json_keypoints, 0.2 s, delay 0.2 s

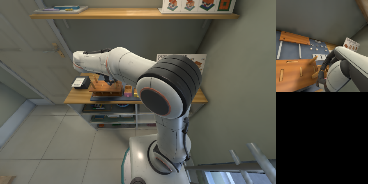R 539 260 164, 2 -3 -100, 69 -72 4, 0, tips 27 53 154, 26 77 156, 9 65 89, -14 62 79, -32 60 72. Base. Camera 17 148 655, 64 -8 -77, -12 -99 0
{"arm": {"points": [536.2, 263.2, 283.7, 532.1, 267.0, 163.4, 545.9, 252.5, 164.1], "thumb": [26.7, 52.9, 153.9], "index": [26.5, 77.2, 156.2], "middle": [9.4, 64.6, 88.6], "ring": [-14.5, 61.5, 79.4], "little": [-31.6, 60.0, 71.7]}, "base": [0.0, 0.0, 0.000]}

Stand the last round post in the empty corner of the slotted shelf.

{"arm": {"points": [533.6, 264.8, 260.8, 529.3, 268.5, 140.5, 543.1, 254.0, 141.3], "thumb": [28.6, 68.0, 146.8], "index": [29.7, 62.9, 148.5], "middle": [9.4, 64.6, 88.7], "ring": [-14.7, 61.7, 79.5], "little": [-30.9, 60.0, 71.6]}, "base": [0.1, 0.0, 0.000]}
